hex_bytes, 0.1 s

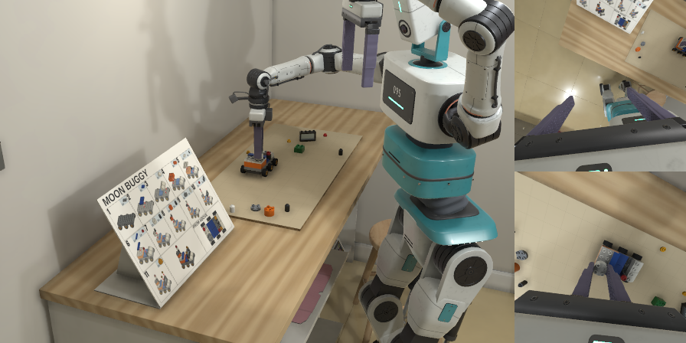R 6 829 1942, 0 100 0, 12 0 99, 30. L 229 393 1387, 0 100 0, -19 0 98, 128. Base. Camera 923, 0 42 91, 100 0 0

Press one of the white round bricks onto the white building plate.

7FC80281B800800800CEE800800800800800800000800800800
